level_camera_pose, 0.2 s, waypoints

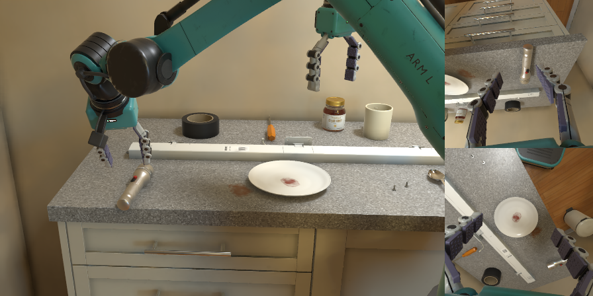R 233 271 1017, 0 100 0, -74 0 -67, 116. L -193 391 909, 3 88 47, -100 6 -3, 63. Camera 539, 0 38 93, 100 0 0
R558568504500600500426500433116 L452598477503588547400506497063

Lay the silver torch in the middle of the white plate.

L446608489509582557401502514063
